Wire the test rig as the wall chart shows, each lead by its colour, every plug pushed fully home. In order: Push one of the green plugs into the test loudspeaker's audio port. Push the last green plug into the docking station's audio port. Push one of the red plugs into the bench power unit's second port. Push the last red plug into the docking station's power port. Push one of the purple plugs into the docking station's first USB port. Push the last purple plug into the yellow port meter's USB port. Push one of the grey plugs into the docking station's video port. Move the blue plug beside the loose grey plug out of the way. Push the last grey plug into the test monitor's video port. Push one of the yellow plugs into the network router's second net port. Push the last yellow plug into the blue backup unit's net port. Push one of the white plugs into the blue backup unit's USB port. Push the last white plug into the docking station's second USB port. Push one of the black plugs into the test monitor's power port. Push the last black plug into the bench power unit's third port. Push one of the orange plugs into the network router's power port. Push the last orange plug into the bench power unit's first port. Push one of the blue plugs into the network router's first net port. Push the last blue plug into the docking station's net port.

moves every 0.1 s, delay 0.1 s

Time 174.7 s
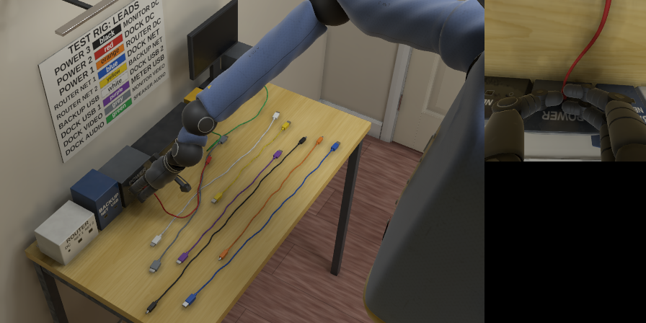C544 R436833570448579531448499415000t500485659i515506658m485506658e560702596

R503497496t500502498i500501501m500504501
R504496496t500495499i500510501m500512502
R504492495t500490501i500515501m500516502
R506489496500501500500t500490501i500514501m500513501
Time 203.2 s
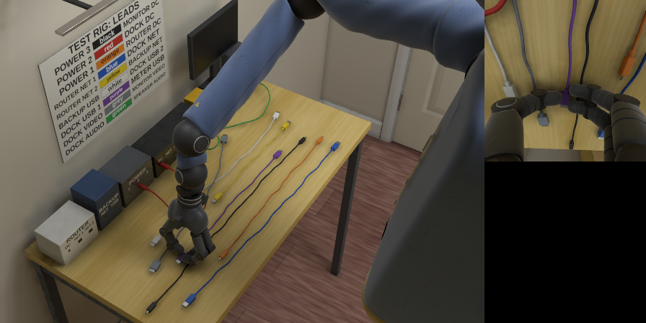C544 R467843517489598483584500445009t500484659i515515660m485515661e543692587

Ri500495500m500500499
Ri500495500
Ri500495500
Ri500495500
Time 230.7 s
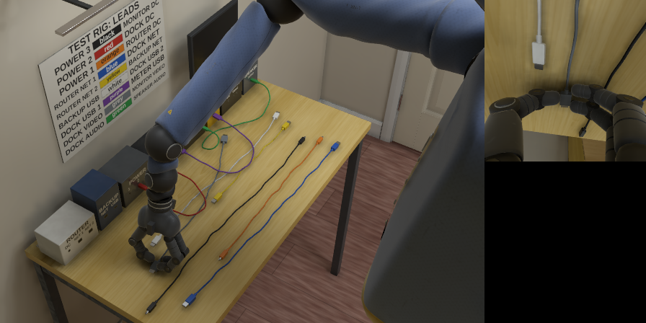C544 R450843510490597477592500460015t500481659i515518660m485518660e529688575

Rt500499500i500495500m500499500
Rt500498499i500495500
Ri500495500
Ri500495500
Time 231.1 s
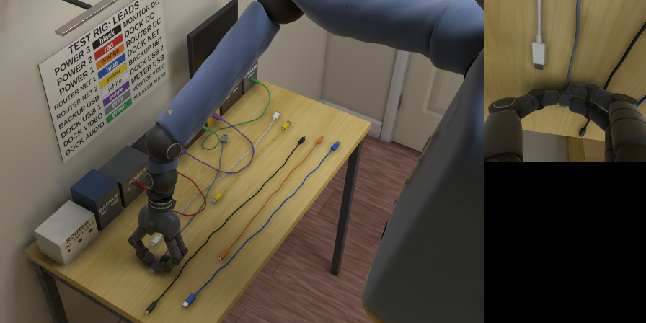C544 R450843510490597477592500460012t500480659i515512660m485517661e529688575

Ri500495500
Ri500495500
Ri500495500
Rt500502500i500499499m500499499
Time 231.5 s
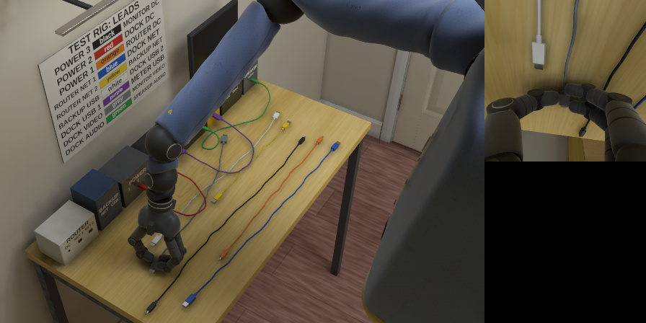C544 R450843510490597477592500460010t500479658i515507661m485517661e529688575

Rt500505499i500498499m500497499
Ri500498498m500496498
R500496498t500505498
R500493498i500496498
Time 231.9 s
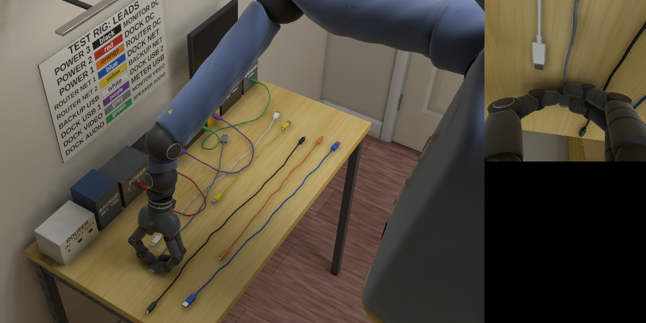C544 R450843510490597477592500460009t500481659i515507661m485516660e529688575

R500489499m500496498e498492500
R501486499t500505498m500495498
R501485498i500495497
R501487498t500506498m500494498
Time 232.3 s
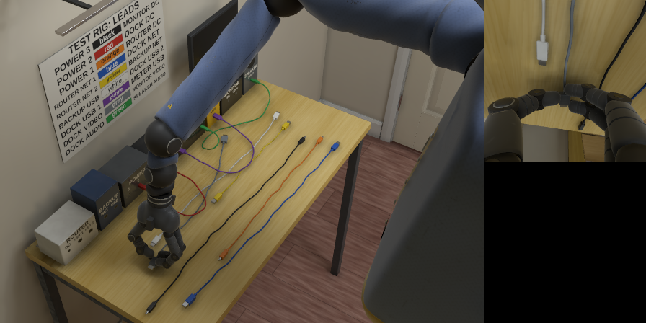C544 R450838510490597477592500460008t500481658i515507661m485516660e529684576

R500491499t500506497
Rt500505498i500496498m500495498
Rt500504498m500496498
hold
R501497498
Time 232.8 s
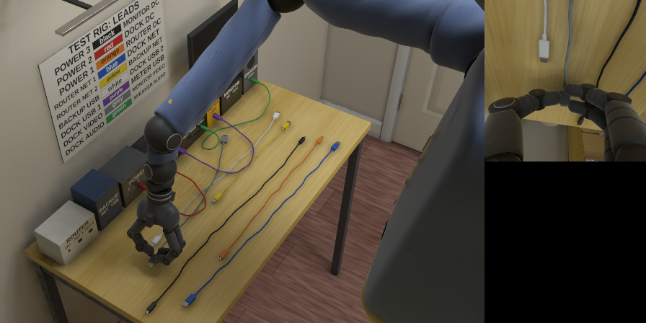C544 R450836510490597477592500460008t500481659i515508661m485516661e529682577

R504485492
R509471485
R513464477
R516463471m500495498e498478501
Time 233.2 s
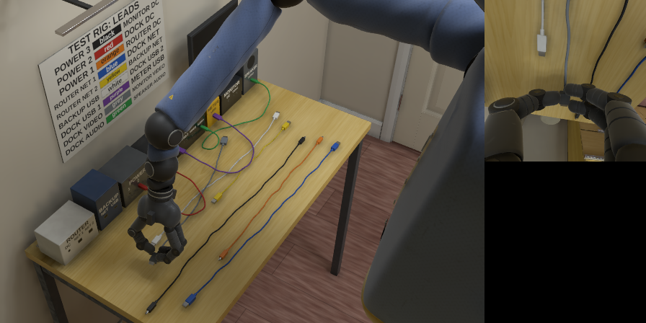C544 R452829507490597477592500460008t500481659i515508661m485516661e530678578

R520469465500500499500t500505498i500495497
R522476461t500506497i500494497m500494497
R524486457t500507497
R523492455i500493496m500493496e488502487
